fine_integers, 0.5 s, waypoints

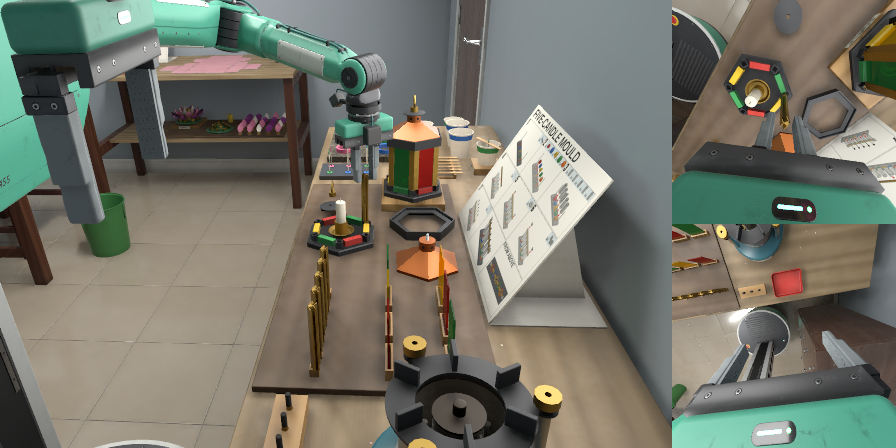R 404 -296 433, 0 0 -100, 0 -100 0, 110. L 565 398 151, 1 -1 -100, 87 49 1, 26. Base. Camera 594 -660 575, -8 89 -45, 100 7 -3
40383,-29619,43344,-31416,-7,30,11000,56472,39809,15071,15795,26973,32,2561,0,0,0

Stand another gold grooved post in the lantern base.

40355,-29613,43348,-31413,-6,28,11000,55651,36519,18692,21139,23111,52,2961,-2,7,-1
